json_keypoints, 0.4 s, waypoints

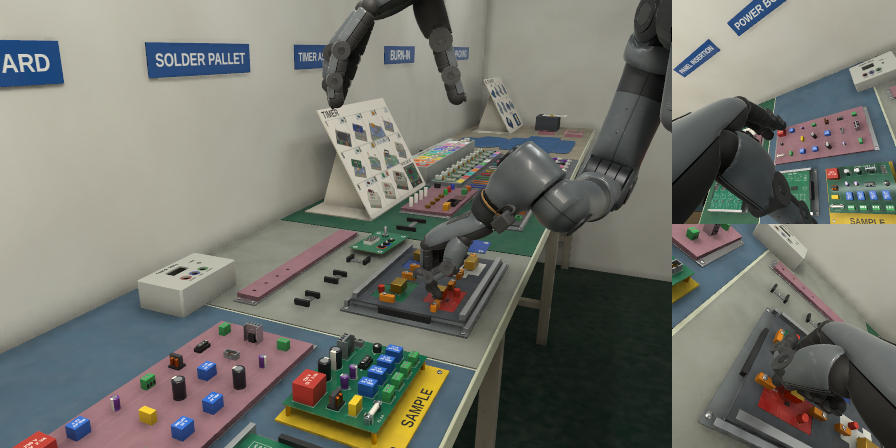R 430 -89 47, -3 -5 -100, 86 -50 0, 0, tips 43 82 85, 24 58 124, 6 36 73, -12 33 68. L 532 142 363, 0 0 -100, -100 0 0, 96, tips 17 13 122, 29 -106 123, 6 -107 125, -18 -107 121. Base. Camera 577 711 401, 3 -95 -30, -100 -3 -1
{"right": {"points": [434.0, -82.8, 166.3, 421.8, -84.4, 46.5, 439.1, -94.4, 46.5], "thumb": [42.7, 82.0, 85.3], "index": [24.5, 57.7, 124.0], "middle": [5.6, 36.4, 72.7], "ring": [-12.4, 33.3, 67.7]}, "left": {"points": [532.1, 142.1, 483.1, 474.1, 142.2, 363.1, 590.1, 142.2, 363.1], "thumb": [16.9, 12.6, 122.0], "index": [29.1, -106.0, 123.5], "middle": [5.6, -106.9, 124.6], "ring": [-18.0, -107.0, 121.0]}, "base": [0.0, 0.0, 0.000]}

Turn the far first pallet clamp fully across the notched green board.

{"right": {"points": [518.6, -91.8, 158.2, 506.1, -94.0, 38.5, 523.4, -104.2, 38.6], "thumb": [42.3, 82.4, 85.5], "index": [23.4, 48.8, 119.9], "middle": [5.6, 36.3, 72.7], "ring": [-12.8, 33.2, 67.8]}, "left": {"points": [532.8, 142.5, 482.9, 474.7, 142.5, 362.9, 590.7, 142.5, 362.8]}, "base": [0.1, 0.0, 0.000]}
